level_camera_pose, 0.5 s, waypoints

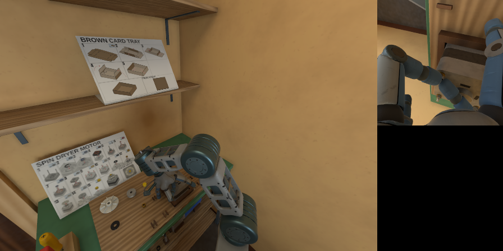R -66 628 424, 41 91 3, -7 0 100, 2, tips 0 -10 127, 98 0 156, 0 11 128, -98 0 156. Base. Camera 728, 0 50 87, 100 0 0
R484657356541591503493500600002t500500500i500500500m500500500r500500500 B500500500

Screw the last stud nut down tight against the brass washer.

R484657357538591516460500592008t500496500m500504500
